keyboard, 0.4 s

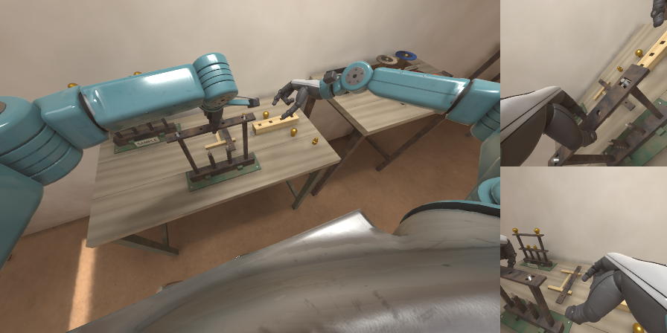R 101 365 468, -66 71 -24, -35 0 94, 37, tips 15 11 124, 15 82 125, 6 44 74. L -115 363 385, -16 99 -5, 35 1 -94, 13, tips 15 -27 124, 15 -66 125, 6 -45 63. Base. Head -21 57. Camera 633, 0 84 54, 100 0 0

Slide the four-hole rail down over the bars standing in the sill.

L> f10 x13
